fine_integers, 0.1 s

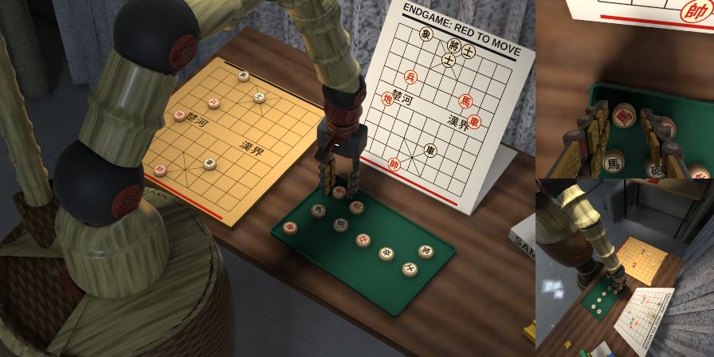R 563 152 33, 0 0 -100, 51 -86 0, 40. Base. Camera -164 -852 1449, 32 58 -75, 86 -51 -3
56297,15220,3281,30283,8213,-70,3961,0,0,0

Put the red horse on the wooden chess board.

56274,15252,2693,30281,8221,-27,3961,4,-3,0
